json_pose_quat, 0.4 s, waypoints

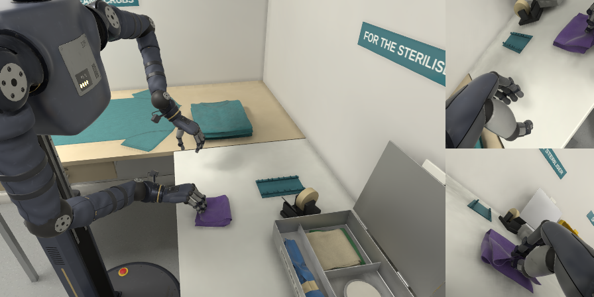R 369 62 885, 66 0 -75, 75 6 66, 0, tips 14 36 125, 21 50 126, 4 52 126, -13 51 122, -28 52 110. L 294 309 953, 0 0 -100, -99 16 0, 45, tips 15 -17 124, 21 -77 125, 4 -76 125, -12 -77 121, -28 -80 109. Base. Camera 496 -663 1611, -6 83 -56, 100 6 -1
{"right": {"position": [0.369, 0.062, 0.885], "rotation": [0.257, 0.643, 0.680, 0.240], "gripper": 0.000, "thumb": [0.014, 0.036, 0.125], "index": [0.021, 0.050, 0.126], "middle": [0.004, 0.052, 0.126], "ring": [-0.013, 0.051, 0.122], "little": [-0.028, 0.052, 0.110]}, "left": {"position": [0.294, 0.309, 0.953], "rotation": [0.001, 0.649, -0.761, 0.002], "gripper": 0.045, "thumb": [0.015, -0.017, 0.124], "index": [0.021, -0.077, 0.125], "middle": [0.004, -0.076, 0.125], "ring": [-0.012, -0.077, 0.121], "little": [-0.028, -0.080, 0.109]}, "base": [0.000, 0.000, 0.000]}

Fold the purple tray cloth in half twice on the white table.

{"right": {"gripper": 0.019, "thumb": [0.015, 0.030, 0.124], "index": [0.021, 0.064, 0.125], "middle": [0.004, 0.063, 0.125], "ring": [-0.013, 0.063, 0.122], "little": [-0.028, 0.065, 0.110]}, "left": {"gripper": 0.044, "index": [0.021, -0.076, 0.125]}}
